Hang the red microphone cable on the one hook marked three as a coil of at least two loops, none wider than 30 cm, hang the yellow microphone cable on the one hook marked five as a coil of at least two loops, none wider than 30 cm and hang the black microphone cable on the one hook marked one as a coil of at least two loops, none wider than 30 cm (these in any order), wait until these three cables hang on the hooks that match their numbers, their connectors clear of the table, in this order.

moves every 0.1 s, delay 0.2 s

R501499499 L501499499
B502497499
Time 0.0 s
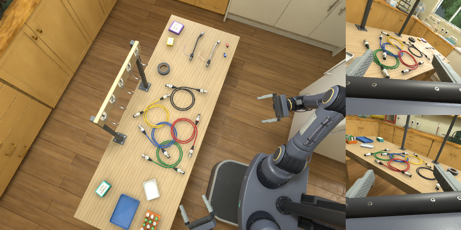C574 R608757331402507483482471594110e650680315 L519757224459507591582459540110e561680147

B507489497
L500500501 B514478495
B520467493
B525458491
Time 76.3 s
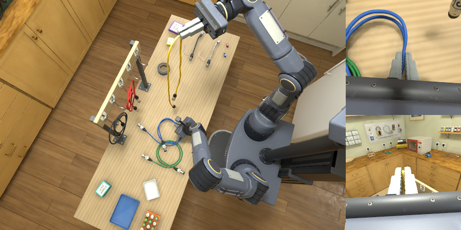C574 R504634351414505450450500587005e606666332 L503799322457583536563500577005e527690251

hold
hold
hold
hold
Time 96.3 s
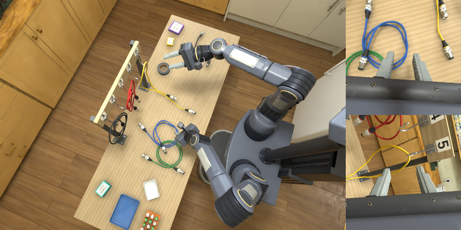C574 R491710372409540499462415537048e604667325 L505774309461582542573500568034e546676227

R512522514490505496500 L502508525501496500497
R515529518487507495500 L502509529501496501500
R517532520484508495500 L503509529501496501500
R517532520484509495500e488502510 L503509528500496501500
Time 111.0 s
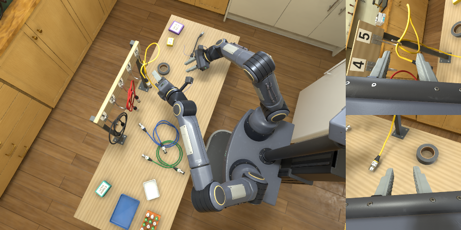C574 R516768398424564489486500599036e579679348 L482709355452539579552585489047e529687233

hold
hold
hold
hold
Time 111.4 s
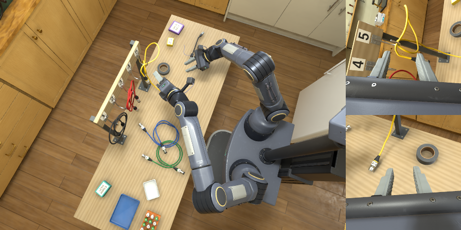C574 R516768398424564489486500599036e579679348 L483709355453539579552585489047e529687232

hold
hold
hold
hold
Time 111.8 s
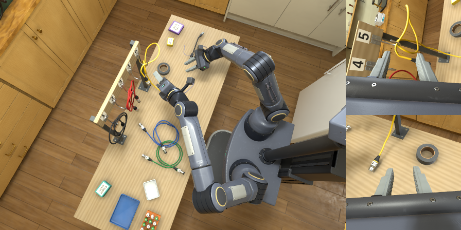C574 R516768398424564489486500599036e580679348 L483709355453539579552585489047e529687232

hold
hold
hold
hold
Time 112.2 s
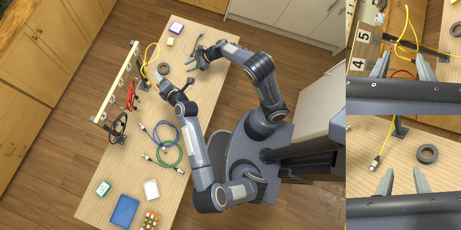C574 R516768398424564489486500599036e580679348 L483709355453539579552585489047e529687232

hold
hold
hold
hold
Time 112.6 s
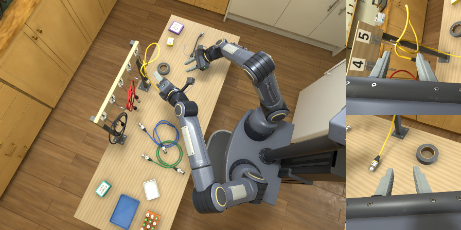C574 R516768398424564489486500599036e580679348 L483709355453539579552585489047e529687232

hold
hold
hold
hold
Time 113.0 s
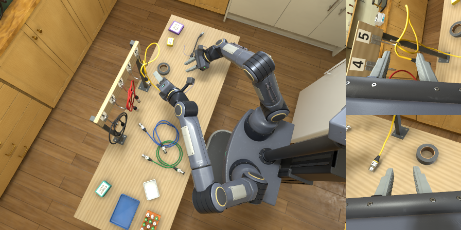C574 R516768398424564489486500599036e580679348 L483709355453539579552585489047e529687232

hold
hold
hold
hold
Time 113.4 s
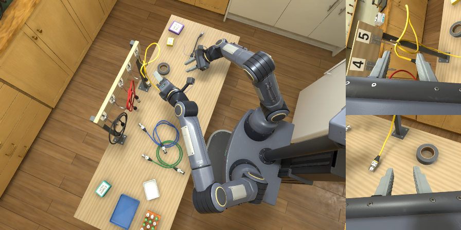C574 R516768398424564489486500599036e580679348 L483709355453539579552585489047e529687232

hold
hold
hold
hold
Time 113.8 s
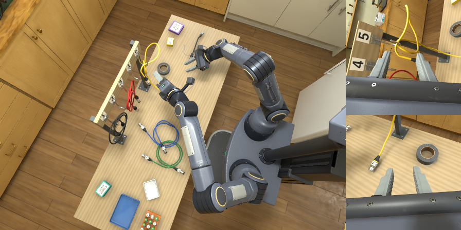C574 R516768398424564489486500599036e580679348 L483709355453539579552585489047e529687232

hold
hold
hold
hold
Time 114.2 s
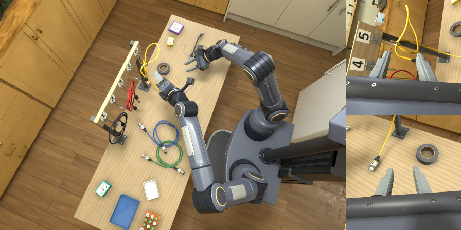C574 R516768398424564489486500599036e580679348 L483709355453539579552585489047e529687232

hold
hold
hold
hold
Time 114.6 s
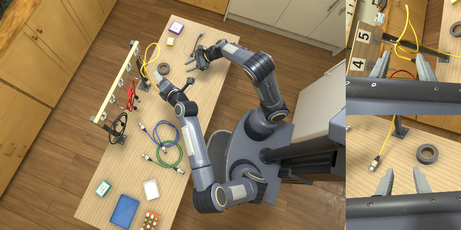C574 R516768398424564489486500599036e580679348 L483709355453539579552585489047e529687232

hold
hold
hold
hold
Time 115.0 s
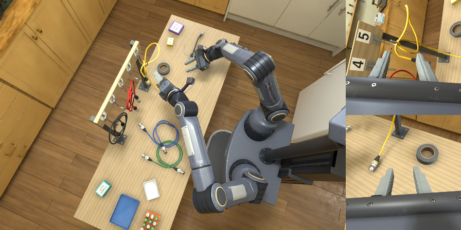C574 R516768398424564489486500599036e580679348 L483709355453539579552585489047e529687232

hold
hold
hold
hold
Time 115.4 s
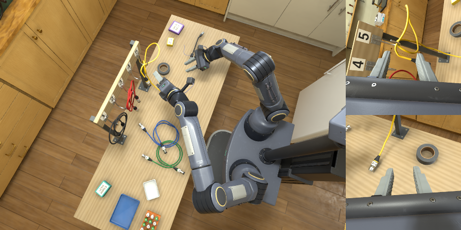C574 R516768398424564489486500599036e580679348 L483709355453539579552585489047e529687232

hold
hold
hold
hold
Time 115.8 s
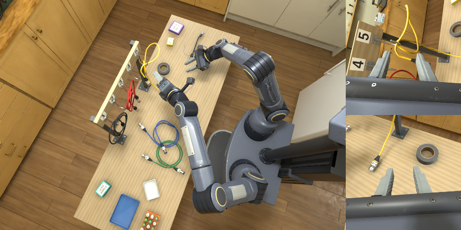C574 R516768398424564489486500599036e580679348 L483709355453539579552585489047e529687232

hold
hold
L505502486
L509505471
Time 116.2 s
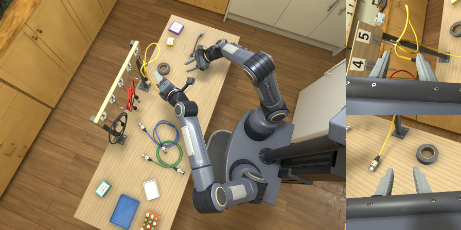C574 R516768398424564489486500599036e580679348 L483709355453539579552585489047e529687232

L512507458
L513508453500501500507
L512510450
L510510449500502500520
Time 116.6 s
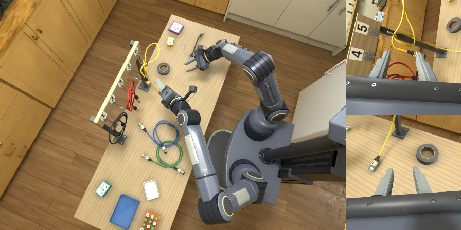C574 R516768398424564489486500599036e579679348 L486712342453539579552585489047e538682218

L507511452500503500500e522504460
L505510455500503500537
L504510454499504500500
L502511450499505500540
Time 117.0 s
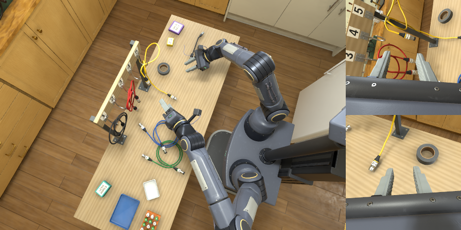C574 R516768398424564489486500599036e579679348 L490716321455539580551585487047e548683201

L501510450500505500540
L501509451501505500540
L501507458501505500540
L501506467500504500530e500541472
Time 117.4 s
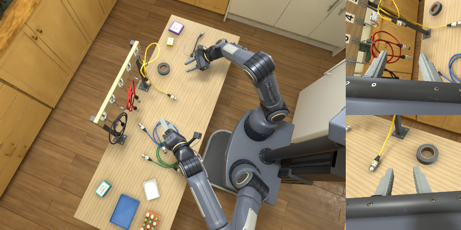C574 R516768398424564489486500599036e580679348 L491721301460540583551585484073e547702179

L501504480500503500500e501524485
L501501493e500509495
L501499499e499502499
Le499500500
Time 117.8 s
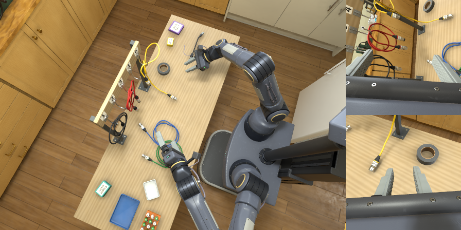C574 R516768397424564489486500599036e579679348 L491724289464539585550585482110e547713171

hold
hold
hold
R501500499500500499500
R500503498499501498500
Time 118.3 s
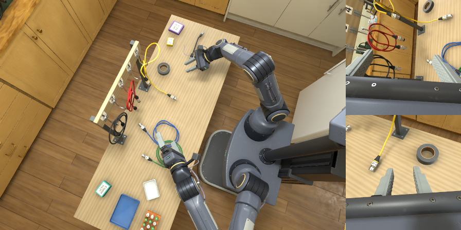C574 R516768398424564489486500599036e579679348 L491724289464539585550585482110e547713171

R498507494497503497500e501500501
R495511490495505495500e505499503
R494514487494506494500e506498504 L501499500
R492516484494507492500e505498504
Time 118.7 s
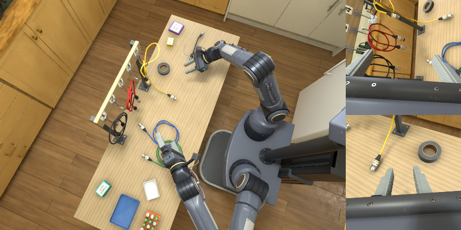C574 R515771396426566489488503599036e579679348 L490724289464539585550585482110e547713171

R491517480494509491500e506497505
R489517479495510491500e507497506
R488515478498509492500e508498507
R487510480502508494500e508498508
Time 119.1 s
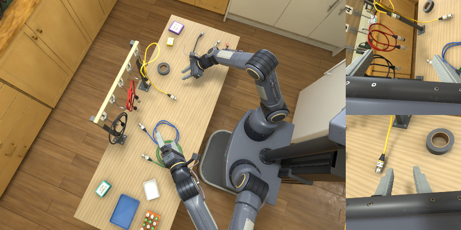C574 R511778388433574491501513599036e582678350 L490723289464539585550585482110e547714171

R484504481505507497500e508498508
R480497483508506500500e507499509
R475487485510505504500e508499509
R470476486511504509500e508499510
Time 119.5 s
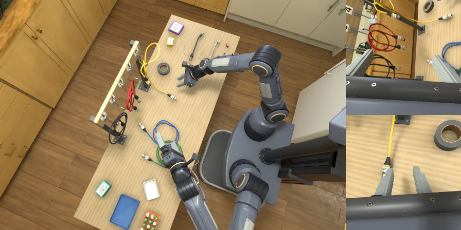C574 R504782380438579501513509599036e585677353 L490724289464539585550585482110e547714171

R468467485510504514500
R467458482509504518500
R470452481507503519500e507500508
R473448480505502520500e506499505
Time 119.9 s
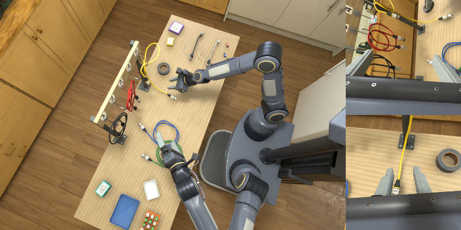C574 R489769372426564518520496598036e590677358 L490724289464539585550585482110e547714171

R477448480503502521500e506500505
R482451481501501520500e505501506
R488459484500500516500e504501505
R492468487500500513500e502500504
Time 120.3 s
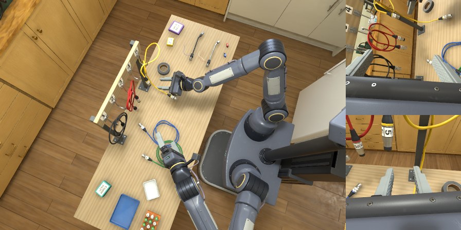C574 R480750365412542523524496597036e592676360 L490724289464539585550585482110e547714171

R496479492500500509500e501501503
R499490496e500501502
hold
hold
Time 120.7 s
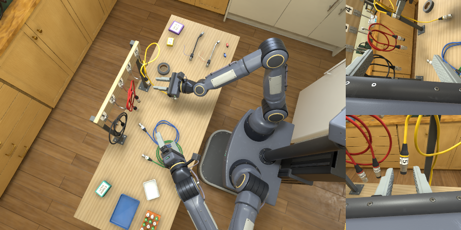C574 R476738360407528523524500597036e593676361 L490724289464539585550585482110e547714171

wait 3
R502499501
R502500501
hold
hold
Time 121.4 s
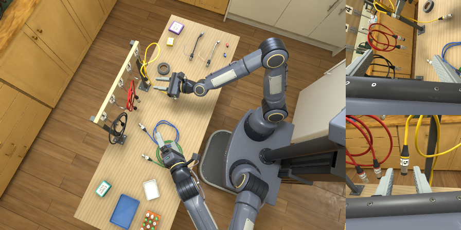C574 R476738360407528523524500597036e593676361 L490724289464539585550585482110e547714171

R501499501
hold
R496500502
R488503504
R482505505
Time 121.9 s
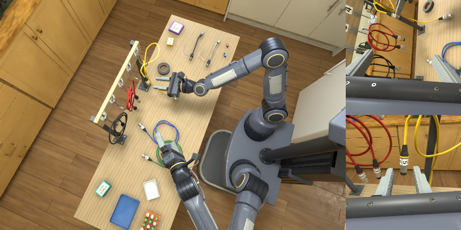C574 R476738360407528523524500597036e593676362 L490724289464539585550585482110e547714171

R481506505
R482505506
R482504506500501501500
R487503504
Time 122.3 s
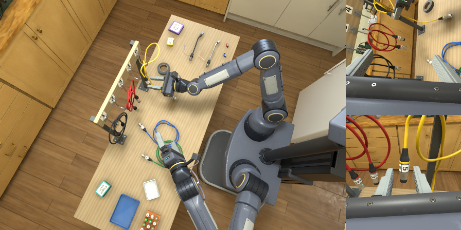C574 R467741363407528523524500597036e586680362 L490724289464539585550585482110e547714171

R495501501
hold
R502499500500499500464
hold
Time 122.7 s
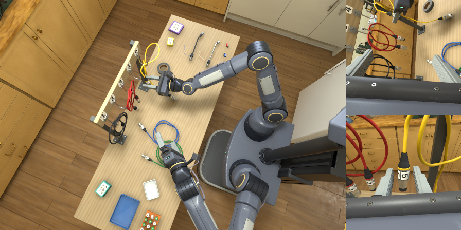C574 R463741364407527524525500597036e582682362 L490724289464539585550585482110e547714171

hold
R501499500
hold
hold
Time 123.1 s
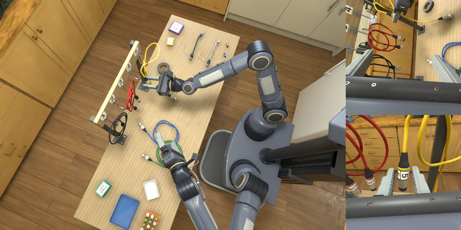C574 R463742364407527523524500597025e583682363 L490724289464539585550585482110e547714171

hold
hold
hold
hold
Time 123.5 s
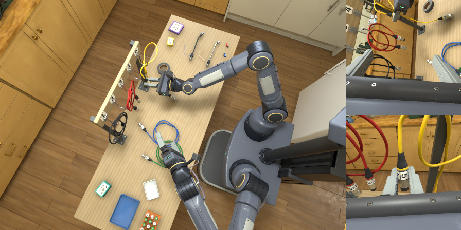C574 R463741364407527523524500597018e583682363 L490724289464539585550585482110e547714171

R501488500
R501477500
R502470500
R502471501
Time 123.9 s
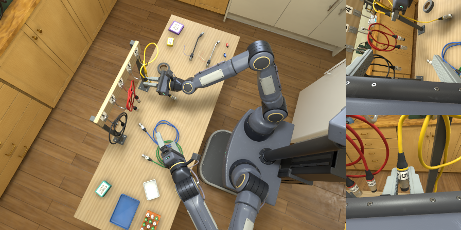C574 R463737363407528523524500597018e585680361 L490724289464539585550585482110e547714171

R501471501
R502474500
R509476497503500500500
R517481493506499499500
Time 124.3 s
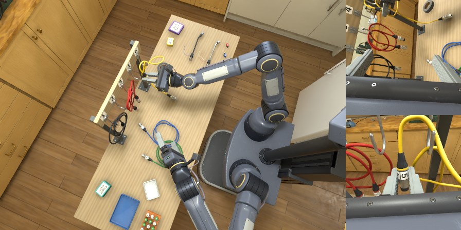C574 R463727364407527523524500597018e588677358 L490724289464539585550585482110e547714171

R524489490508499498500
R528498489509498497500
R529502488510498497500
R526502490509498498500
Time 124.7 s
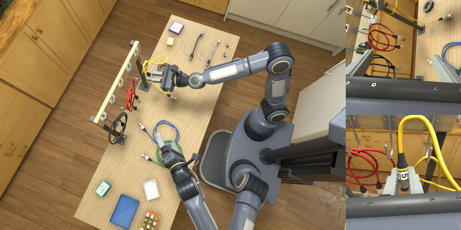C574 R471721360407527524522491597018e595673354 L490724289464539585550585482110e547714171

R515501494505499499500
R506500498
hold
R501499500500500500500
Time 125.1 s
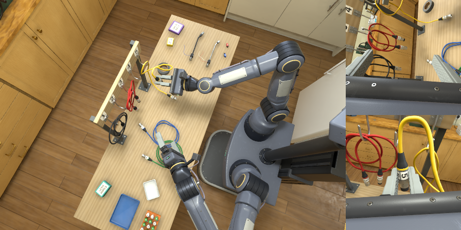C574 R479722357407528525520480596018e603670354 L490723289464539585550585482110e547714171

hold
hold
hold
hold
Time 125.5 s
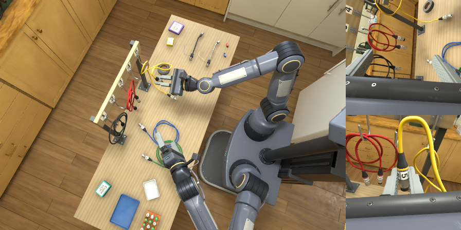C574 R479722356407528525520480596018e603670353 L490724289464539585550585482110e547714171

hold
hold
R511503496509497498500e505497495
R521508491518495495500e511495494
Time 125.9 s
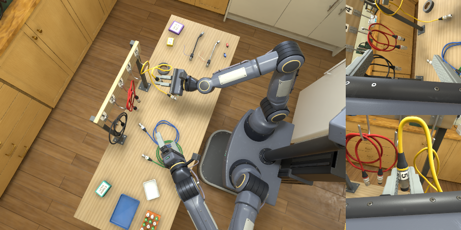C574 R479722356407528525520480596018e603670353 L490724289464539585550585482110e547714171

R528511486525493493500
R529513486528492492500
R527513490530492492500
R523512495531491492500
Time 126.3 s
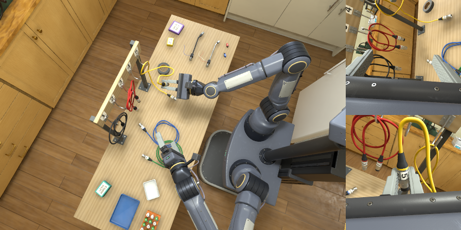C574 R489726351407528525507448585018e608668351 L490724289464539585550585482110e547714171

R519511499531491491500
R516510502530492491500
R514510505530492491500
R512509507531491491500
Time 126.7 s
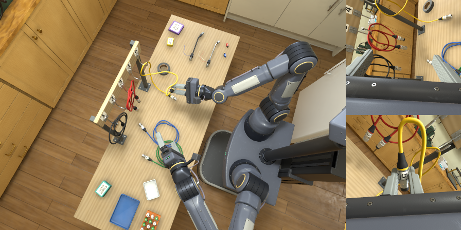C574 R496731350408529526491419558018e611668351 L490724289464539585550585482110e547714171

R511508508531491491500
R510507508531491491500
R509505509531491491500
R507503510530492491500
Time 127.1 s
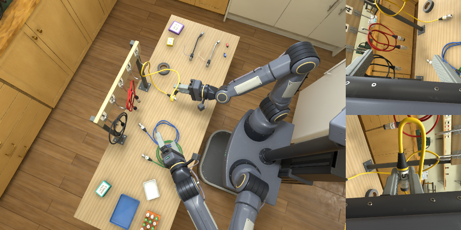C574 R501735353408529527472404509018e614667351 L490724289464539585550585482110e547714171

R506501511529492491500
R506500511529491491500
R506498511530491490500
R505496511530492490500
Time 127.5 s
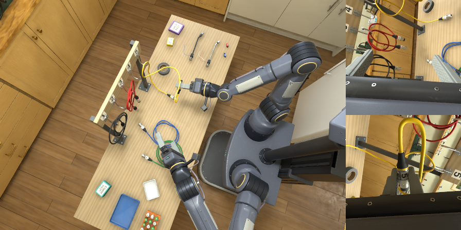C574 R503736357409530529462413469018e615667350 L490724289464539585550585482110e547714171

R503494511531491490500
R503493512531491491500
R503492512531491490500
R502491512530491490500e507499497
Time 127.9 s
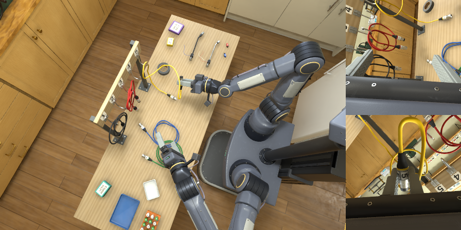C574 R505734362410530530457442430018e618667350 L490724289464539585550585482110e547714171

R502491512530491490500
R502491512529491491500
R502493510524493492500
R502494508518495494500
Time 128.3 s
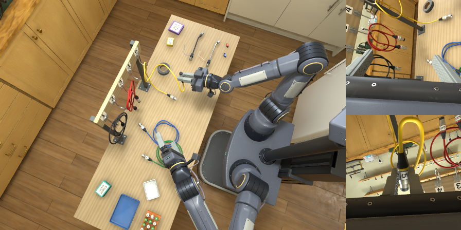C574 R505731367410530532463485408018e621667350 L490724289464539585550585482110e547714171

R502496504511497497500
hold
hold
hold
